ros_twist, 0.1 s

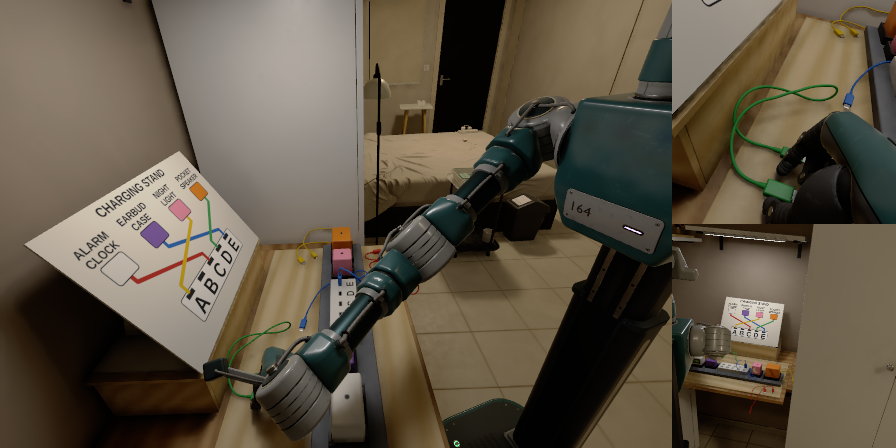R 685 -86 27, 43 -17 -89, -35 -94 1, 12, tips 15 28 124, 16 66 125, 6 43 75, -10 40 66, -21 39 60. Base. Camera 628 282 556, -25 -84 -49, -95 31 -5

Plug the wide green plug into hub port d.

twist: {linear: {x: -0.004, y: 0.000, z: -0.003}, angular: {x: -0.02, y: 0.02, z: -0.01}}
gripper: {position: 0.012}
thumb: {thumb_x: 0.000, thumb_y: 0.000, thumb_z: 0.000}
index: {index_x: 0.000, index_y: 0.000, index_z: 0.000}
middle: {middle_x: 0.000, middle_y: 0.000, middle_z: 0.000}
ring: {ring_x: 0.000, ring_y: 0.000, ring_z: 0.000}
little: {little_x: 0.000, little_y: 0.000, little_z: 0.000}
cmd_vel: {linear: {x: 0.000, y: 0.000}, angular: {z: 0.00}}
